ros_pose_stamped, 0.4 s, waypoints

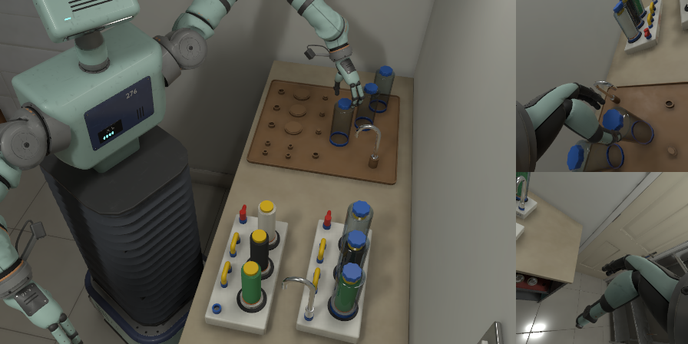R 470 -403 1128, 0 0 -100, 100 0 0, 81, tips 13 -10 103, 18 89 104, 3 90 105. L 389 538 993, 0 0 -100, -99 17 0, 54, tips 12 -6 104, 18 -73 105, 3 -72 105. Base. Camera 951 -449 1906, -45 50 -74, 74 67 0
right_pose: {position: {x: 0.4704, y: -0.4031, z: 1.1276}, orientation: {x: -0.707, y: -0.707, z: 0.001, w: 0.001}}
right_gripper: {position: 0.0806}
right_thumb: {thumb_x: 0.0126, thumb_y: -0.0103, thumb_z: 0.1033}
right_index: {index_x: 0.0178, index_y: 0.0890, index_z: 0.1043}
right_middle: {middle_x: 0.0034, middle_y: 0.0896, middle_z: 0.1053}
left_pose: {position: {x: 0.3886, y: 0.5376, z: 0.9927}, orientation: {x: 0.644, y: -0.765, z: -0.001, w: 0.001}}
left_gripper: {position: 0.0539}
left_thumb: {thumb_x: 0.0125, thumb_y: -0.0060, thumb_z: 0.1044}
left_index: {index_x: 0.0178, index_y: -0.0726, index_z: 0.1050}
left_middle: {middle_x: 0.0033, middle_y: -0.0724, middle_z: 0.1050}
base: {forward: 0.0000, left: 0.0000, turn_left: 0.000}

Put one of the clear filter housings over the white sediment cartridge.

right_pose: {position: {x: 0.4706, y: -0.4036, z: 1.1278}, orientation: {x: -0.707, y: -0.707, z: 0.000, w: 0.001}}
left_pose: {position: {x: 0.3872, y: 0.5363, z: 0.9767}, orientation: {x: 0.643, y: -0.766, z: 0.000, w: 0.004}}
left_gripper: {position: 0.0532}
left_thumb: {thumb_x: 0.0128, thumb_y: -0.0065, thumb_z: 0.1049}
left_index: {index_x: 0.0177, index_y: -0.0721, index_z: 0.1054}
